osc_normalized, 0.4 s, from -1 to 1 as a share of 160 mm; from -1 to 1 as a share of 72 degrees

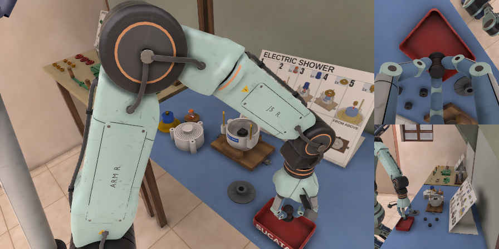R 318 -226 82, 0 0 -100, -14 99 0, 17, tips 0 -17 145, 16 8 145, -14 8 145. Camera -94 -310 658, 58 55 -60, 62 -77 -11

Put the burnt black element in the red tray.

[-0.014, 0.018, -0.118, 0.000, 0.000, 0.000, 0.96, 0.000, 0.000, 0.000, 0.000, 0.000, 0.000, 0.000, 0.000, 0.000]
